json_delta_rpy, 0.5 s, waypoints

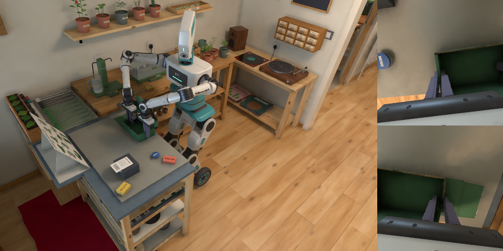R 486 -132 36, 0 0 -100, 2 -100 0, 22. L 484 77 45, 0 1 -100, 2 -100 -1, 8. Base. Camera 1265 1284 1307, -54 -55 -63, -74 67 5

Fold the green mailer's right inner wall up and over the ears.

{"right": {"position": {"x": 10.3, "y": -1.6, "z": 25.4}, "rotation": {"roll": -0.2, "pitch": 6.2, "yaw": 0.1}, "grip": 0.00}, "left": {"position": {"x": 0.0, "y": -0.1, "z": -1.1}, "rotation": {"roll": 0.6, "pitch": -0.1, "yaw": 0.4}, "grip": 0.00}}
